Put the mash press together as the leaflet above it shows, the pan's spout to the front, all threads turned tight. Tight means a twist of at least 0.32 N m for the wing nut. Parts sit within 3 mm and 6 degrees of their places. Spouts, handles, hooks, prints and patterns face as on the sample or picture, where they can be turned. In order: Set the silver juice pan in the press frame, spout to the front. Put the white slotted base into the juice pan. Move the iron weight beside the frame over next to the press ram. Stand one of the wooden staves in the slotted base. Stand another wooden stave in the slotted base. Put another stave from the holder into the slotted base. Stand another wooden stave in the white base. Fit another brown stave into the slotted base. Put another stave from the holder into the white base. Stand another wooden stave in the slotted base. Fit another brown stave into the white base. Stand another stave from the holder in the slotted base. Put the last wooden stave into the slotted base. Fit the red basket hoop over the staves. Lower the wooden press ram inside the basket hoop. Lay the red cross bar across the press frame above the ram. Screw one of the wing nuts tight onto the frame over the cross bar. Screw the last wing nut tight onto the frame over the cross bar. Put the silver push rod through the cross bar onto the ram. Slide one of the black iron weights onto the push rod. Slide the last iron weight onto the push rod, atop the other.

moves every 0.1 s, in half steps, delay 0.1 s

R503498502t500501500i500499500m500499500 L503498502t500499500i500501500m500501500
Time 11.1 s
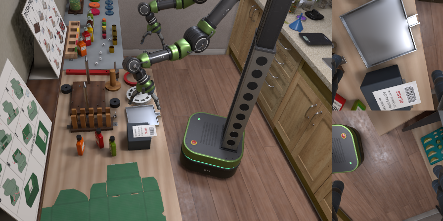C544 R501756668500600500403500524126t500425646i512574647m488574647e565675687 L495756524500600500597500476126t500575645i512426647m488426647e553683566

R496500500499502506500t500509500i500491500m500491500 L500496500499504502500t500491500i500509500m500509500
R483502497498504515500t500512500i500488500m500488500 L496494500497512505500t500488500i500512500m500512500
R494508499498508524500t500511500i500489500m500489500 L499484509496526507500t500489500i500511500m500511500
R525512505496510528500t500510499i500490499m500490499 L514472524498542503500t500489500i500511500m500511500
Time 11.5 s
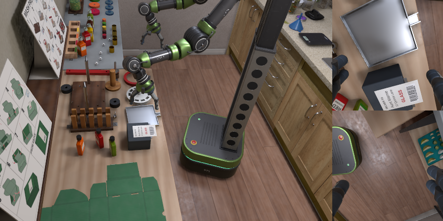C544 R499756667496600500403496525111t500435646i512563647m488563647e566675687 L494756523499600500596501472112t500565646i512436647m488436647e554683566

R564520516494510527500t500511500i500489500m500489500 L527460541498554499500t500499500i500501500m500501500
R598530531494506522500t500511500i500489500m500489500 L538452554500562496500t500489501i500508501m500508501
R615540541491500516500t500512500i500488500m500488500 L542450559500564496500t500497500i500503500m500503500
R622546545490496510500t500511500i500489500m500489500 L539452560500566496500
